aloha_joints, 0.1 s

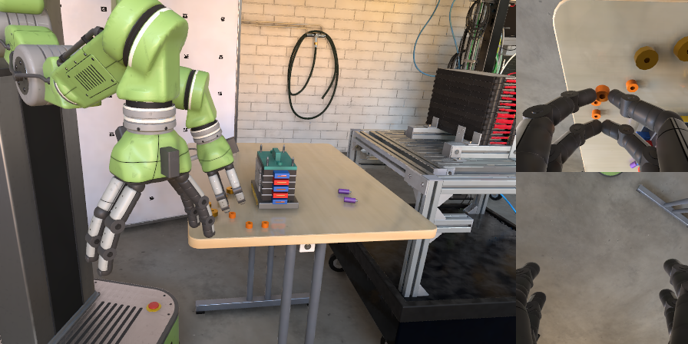R joints 34 -21 76 55 124 142 38, 411 -423 840, 0 0 -100, 61 79 0, 126, tips 18 -74 147, 18 74 147, -18 74 147, -18 -74 147. L joints -49 -13 67 39 13 -105 12, 443 -97 760, 33 13 -93, -33 94 1, 11, tips 18 13 146, 18 -14 146, -18 -6 144, -18 7 144. Torso joints 658. Base. Camera 606 -847 1099, -14 93 -33, 98 17 5
[-0.864, -0.219, 1.168, 0.688, 0.234, -1.828, 0.206, 0.09, 0.018, 0.013, 0.146, 0.018, -0.014, 0.146, -0.018, -0.006, 0.144, -0.018, 0.007, 0.144, 0.598, -0.362, 1.327, 0.957, 2.170, 2.482, 0.663, 1.00, 0.018, -0.074, 0.147, 0.018, 0.074, 0.147, -0.018, 0.074, 0.147, -0.018, -0.074, 0.147, 0.658, 0.000, 0.000, 0.000]

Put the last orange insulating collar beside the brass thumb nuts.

[-0.893, -0.171, 1.078, 0.651, 0.190, -1.729, 0.219, 0.00, 0.018, 0.003, 0.142, 0.018, 0.002, 0.140, -0.018, 0.002, 0.141, -0.018, -0.001, 0.141, 0.597, -0.363, 1.328, 0.957, 2.170, 2.483, 0.663, 1.00, 0.018, -0.074, 0.147, 0.018, 0.074, 0.147, -0.018, 0.074, 0.147, -0.018, -0.074, 0.147, 0.658, 0.000, 0.000, 0.000]
